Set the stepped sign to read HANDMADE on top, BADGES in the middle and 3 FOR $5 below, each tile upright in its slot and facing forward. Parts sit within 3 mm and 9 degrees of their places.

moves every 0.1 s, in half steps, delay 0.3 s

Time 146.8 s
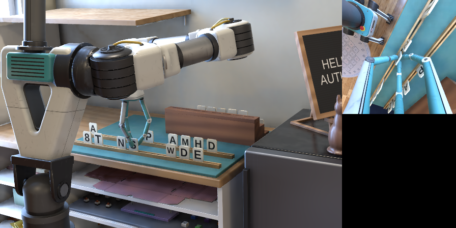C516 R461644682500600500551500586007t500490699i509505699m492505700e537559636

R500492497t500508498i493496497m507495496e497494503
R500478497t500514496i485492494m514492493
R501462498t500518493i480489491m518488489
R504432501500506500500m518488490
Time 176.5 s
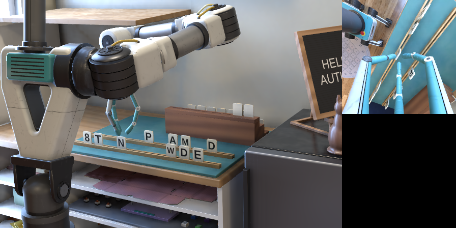C516 R451636688500600500552500586021t500483699i515509699m486508700e529549645

R496540499t500505500i496498500m505497500
R497542497
R498536496t500505500i496498500m505497500
R500526494t500505500i496498500m505497500
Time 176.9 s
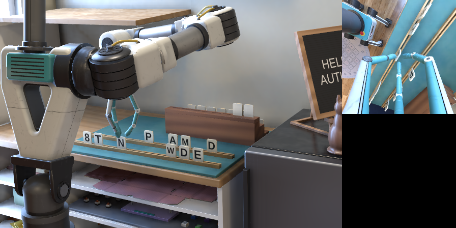C516 R451639689500600500552500586018t500484699i514508699m487507700e529550645

Rt500505500i496498500m505497500
Rt500499500i496498500m500499499
Rt500499500i496497500
Ri496497500
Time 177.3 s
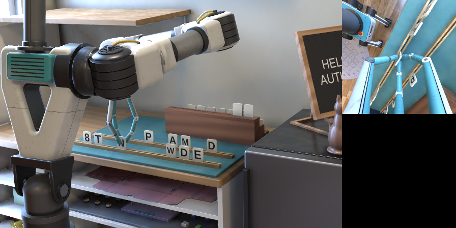C516 R450644688500600500552500586006t500490700i509506699m493505700e528554646

R500498497i496497500
R500492497t500505498i496497497m505497498
R500478497t500512496i489493494m513493495
R503462497t500518493i482489490m520489491
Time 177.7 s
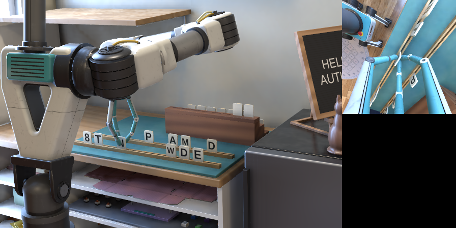C516 R450644688500600500552500586004t500489700i505504700m493504699e528554646

R505432494500506500500i481488490m519489491e499466492
R510406488500518500500e505450481
R521388475500540500500e517438464
R535386461500566500500e528438448
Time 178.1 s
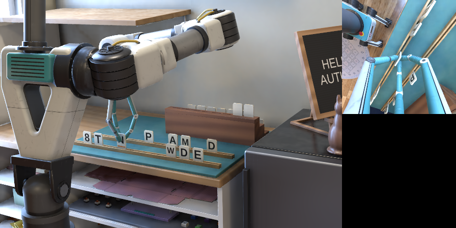C516 R450641688500600500552500586000t500492699i504504699m495504698e528553646

R554406448500596500500e539444431
R569436440499620502500e546458421
R583466442499636502500
R594484451499642502500
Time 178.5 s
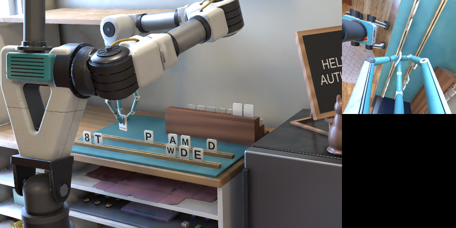C516 R454623685500600501571500570000t500492699i504504698m495504698e531543640

R606496467499646502500
R617500486498648499500e544502417
R630502507498648499500e535502425
R640500526498648499500e528504435
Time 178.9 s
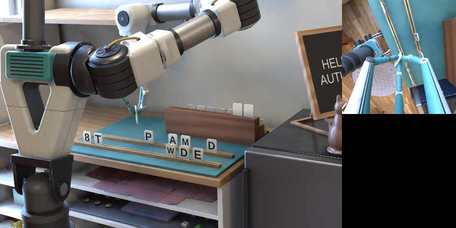C516 R467617676499600501600501504000t500492699i504504698m495504698e540537625

R653500548500648500500e521508450
R668500568500648500500e512510473
R679500585498648499500e504510498
R685500597500644497500e495510525
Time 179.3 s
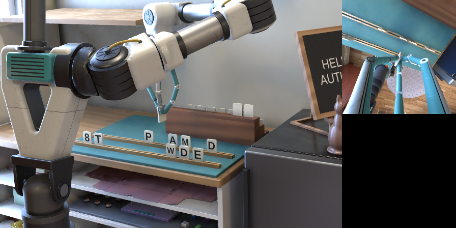C516 R488617678499600500570500428000t500492699i504504698m495504698e547537610

R675500600500632497500e488510545
R654500590500614497500e481510557
R615500571503586497500e482506556
R581502550503558497500
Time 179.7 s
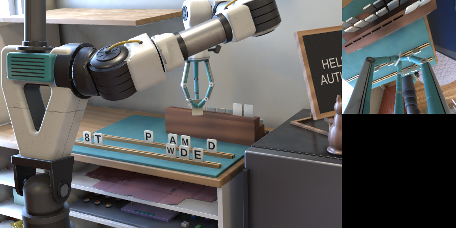C516 R517617692499600499495499400000t500492699i504504698m495504698e549539606

R545506527503532497500
R519512511
R506514502
hold
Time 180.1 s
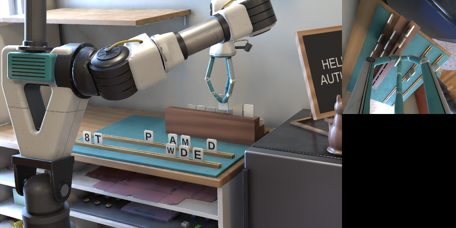C516 R536617704499600499449499414000t500492699i504504698m495504698e547539612

hold
hold
hold
R500502497503500500500
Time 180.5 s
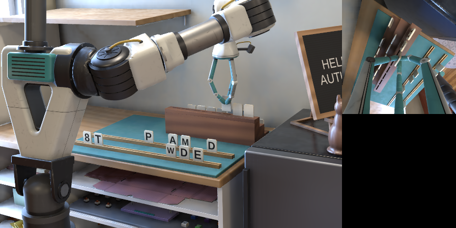C516 R537619705500600500446500416000t500492699i504504698m495504698e547540614

R501506498508500499500
R504508498511500499500
R503512497
R503512497
R500514497
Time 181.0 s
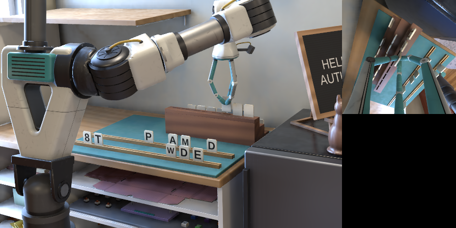C516 R537620705500600502446502416000t500492699i504504698m495504698e547540613

R500514497
R500514497
R500514497
R500514497
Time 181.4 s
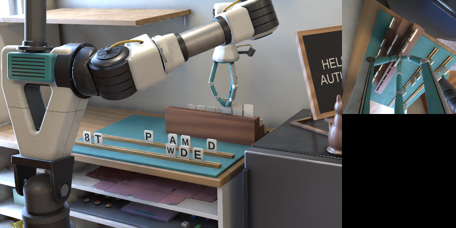C516 R538622705500600505446504416000t500492699i504504698m495504698e548542611

R500512497t500508497i491494496m509494496
Rt500501500i500500501m500500501
Rt500499500i501500500m499500500
Rt500498500i501501500m499501500
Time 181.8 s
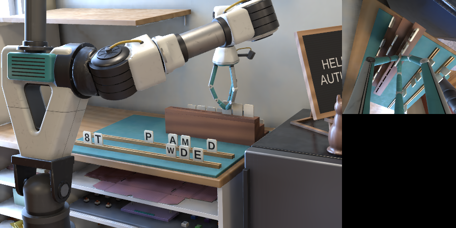C516 R538624705500600505446504416000t500492699i504504698m495504698e548542611

Ri502501499m498501499
Rt500498500m498501500
Rt500497500i503501500m497501500
Ri503501500m497501500
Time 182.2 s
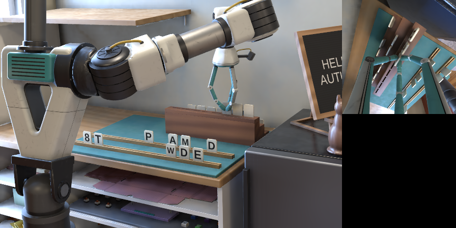C516 R538625705500600505446504416005t500489699i505505699m494505699e548543611

Rt500499500i504502500m497501500
Ri504501500m497501500
Ri503501501m498501501
Rt500499501
hold
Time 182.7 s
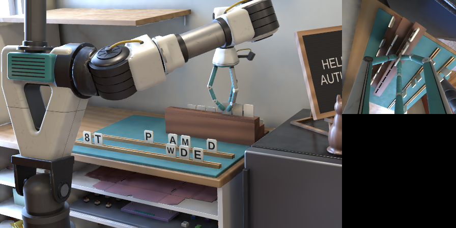C516 R537625705500600505446504416012t500486699i509507699m490506699e548543611

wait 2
R501500496t500500499
R500498494
R500488494
R500472494t500498500i503501500m497501500
R500452494
R499440492i502501500m498501500
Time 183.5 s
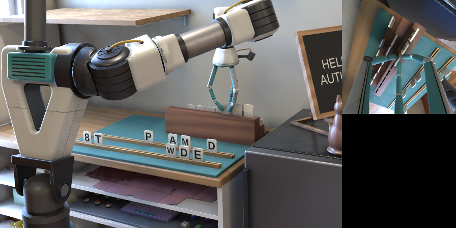C516 R537625705500600505446504416016t500485699i512508700m488507699e548543611

R494450479500498500500
R485470462497498500500
R473500436e510496466
R464526409496498502500e518506447
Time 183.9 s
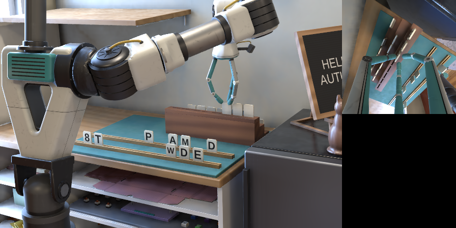C516 R537617705500600505446505416021t500484699i515509700m485508700e548541610

R452556384494498500500e525518430
R444580367494498500500e527534424
R445592373494498500500e524538431
R452590386494498500500e519540446
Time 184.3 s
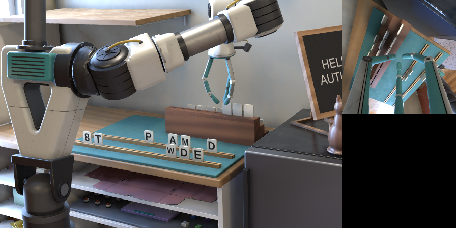C516 R533617694500600504447503415021t500484699i515509700m485508700e550539603

R464570415496498502500e512530463
R476550441
R487528468
hold
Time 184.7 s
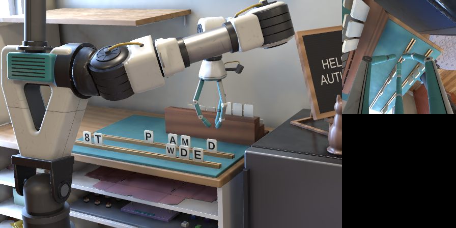C516 R525631675501600501448502415021t500484699i515509700m485508700e554544590

hold
hold
hold
R497514497
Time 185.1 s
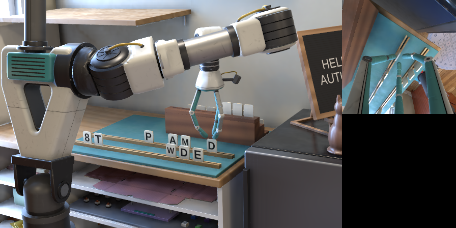C516 R522636669500600501449501414021t500484699i515509700m485508700e555547586

R496528499t500502500i497498500m502498500
R496540499t500504500i495497500m504497500
R498542499t500504500m504497500
R501536498t500504500i495497500m505498500
R501526498500500500500t500504500i495497500m505498500
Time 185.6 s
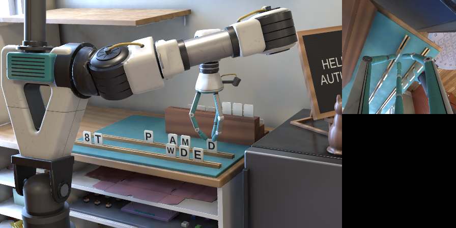C516 R522639670500600500448500414018t500485699i513508700m486508700e555548586

Rt500504500i495497500m505498500
Rt500499500i495497500m504497500
Rt500499500i500499500m504497500
Rt500504499i496497498m504497498
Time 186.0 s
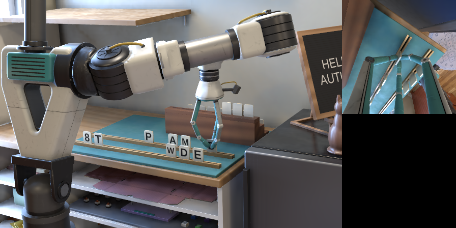C516 R522644670500600500448500414006t500490699i507505700m492505700e555550588

R500498497t500512496i488493494m511493494
R500492497t500517494i480489490m518489490
R500480497t500517493i479487489m520488489
R500464497500498500500t500516494i480488490m519489490
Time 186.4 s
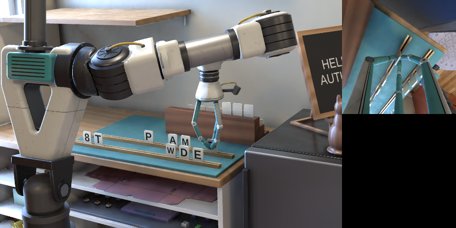C516 R522644670500600500448500414002t500489700i505503700m495503700e555550588

R500434500500492500500e495476506
R500406506500482500500
R504388517500462500500
R505386528500438500500
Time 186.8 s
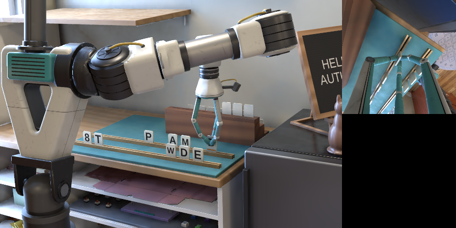C516 R522641670500600500449500414000t500491699i504503699m496503699e555549587

R508408543500408500500e485468545
R509434555500384500500e486478557
R511464561500366500500e485486568
R513482566500358500500
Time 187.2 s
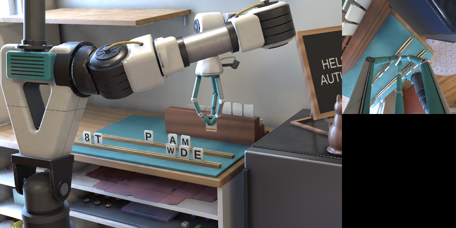C516 R522624673500600500470500405000t500491699i504503699m496503699e554544587

R513494566500354500500
R513498566500354500500
R513502566500354500500e484514572
R512502567502354501500e482512568
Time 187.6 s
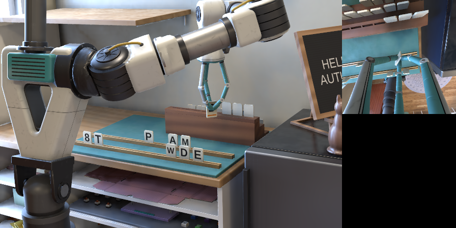C516 R524617683500600500542500409000t500491699i504503699m496503699e552541595

R512500567503352500500e481514570
R513502566503352500500e478514573
R513500566503354500500
R511500564502358501500
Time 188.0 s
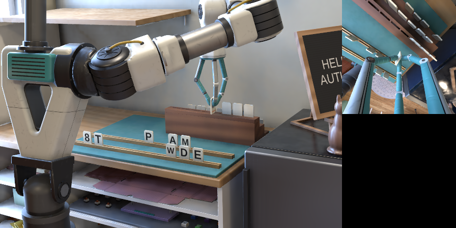C516 R526617695499600499595500468000t500491699i504503699m496503699e550542606

R511500559500370500500
R510502550500386500500
R507502535501414498500
R505502522503442500500
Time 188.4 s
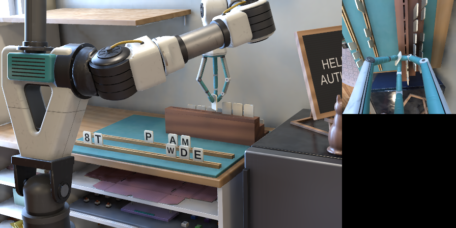C516 R528617706499600499588501547000t500491699i504503699m496503699e547544615

R504506511503468500500
R502512504
R501512498
R500508497
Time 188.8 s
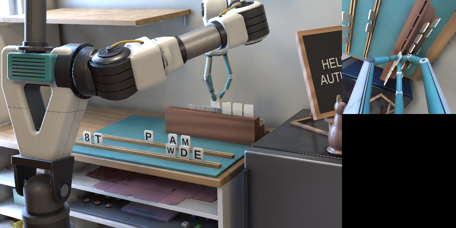C516 R529617712500600499557501582000t500491699i504503699m496503699e545546622

hold
hold
hold
R502502494502500501500
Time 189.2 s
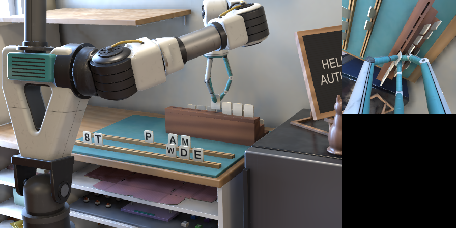C516 R529619713500600500554500584000t500491699i504503699m496503699e545547622

R505504491503500503500
R505508491505502504500
R504512493e500508503
R501514496e495504512
R501514496e495508512
R501514496e494510516
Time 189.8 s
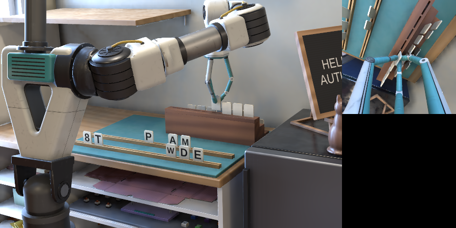C516 R530620712499600501554500584000t500491699i504503699m496503699e545548621

R501516496
R500516497
R500516497
R500514497t500508498i490494496m510494496
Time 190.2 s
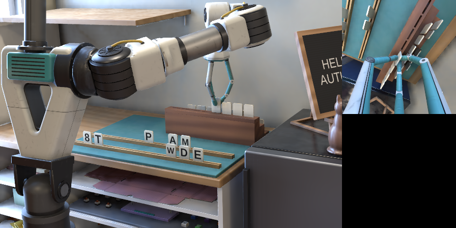C516 R530622712498600502555499584000t500491699i504503699m496503699e546548620

Rt500501500i500500501m500500501
R501504496t500499500i501500500m499500500
Rt500499500i501501500m499501500
Rt500498499i502500499m498500499
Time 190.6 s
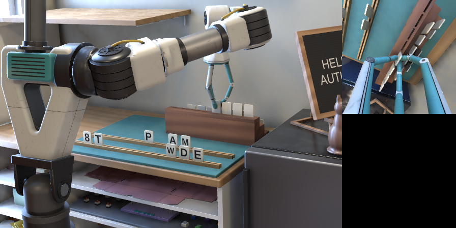C516 R530624712498600502555499584000t500491699i504503699m496503699e546549620

Rt500498499i502501499m498501499
Rt500496500i503501500m497501500
Rt500497500i502501500
Rt500499500i504502500m496502500
